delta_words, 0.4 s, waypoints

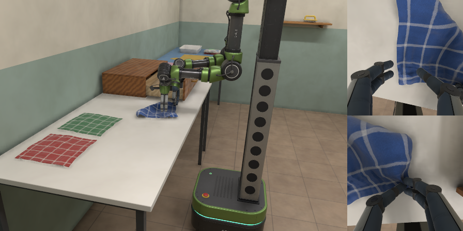R 27 612 1758, 0 100 -1, 23 0 97, 0, tips 0 -7 145, 12 6 146, -12 4 146. L -36 580 1585, 0 100 0, 2 0 100, 48, tips 0 33 146, 12 -33 147, -12 -31 146. Base. Camera 642, 1 37 93, 100 -3 0

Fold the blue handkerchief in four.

R right 0t500510495i500492496m500493497 L right 25 down 3 away 7 ccw 3 close 6t500496499i500504500m500502500 B500500500
